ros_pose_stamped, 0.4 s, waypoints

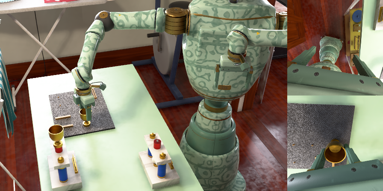R 308 -621 67, 0 0 -100, 82 57 0, 53. L 349 -16 282, 0 0 -100, 0 -100 0, 110. Base. Camera 1662 -314 1139, -82 -3 -58, -5 100 1
right_pose: {position: {x: 0.3080, y: -0.6211, z: 0.0672}, orientation: {x: 0.462, y: 0.887, z: 0.000, w: 0.001}}
right_gripper: {position: 0.0530}
left_pose: {position: {x: 0.3487, y: -0.0159, z: 0.2823}, orientation: {x: -1.000, y: 0.000, z: 0.000, w: 0.000}}
left_gripper: {position: 0.1100}
base: {forward: 0.0000, left: 0.0000, turn_left: 0.000}

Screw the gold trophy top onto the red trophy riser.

right_pose: {position: {x: 0.3100, y: -0.6193, z: 0.0930}, orientation: {x: 0.456, y: 0.890, z: 0.000, w: 0.000}}
right_gripper: {position: 0.0431}
left_pose: {position: {x: 0.3487, y: -0.0156, z: 0.2823}, orientation: {x: -1.000, y: 0.000, z: 0.000, w: 0.000}}
